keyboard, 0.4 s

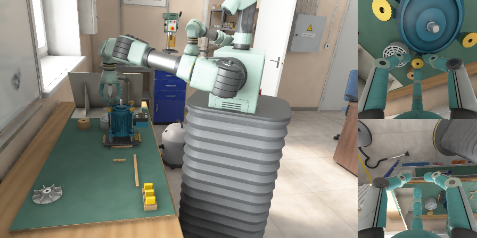R 84 261 1476, 0 100 -1, -36 -1 -93, 31, tips 0 -23 147, 20 12 146, -20 12 147. L -309 377 1174, 0 100 0, 23 0 -97, 31, tips 0 24 146, 21 -11 146, -20 -12 146. Base. Camera 576, 2 36 93, 100 -6 0

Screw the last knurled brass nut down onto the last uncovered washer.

L> q15 x13 thumb 0 -3 0 index -6 3 0 middle 5 2 0
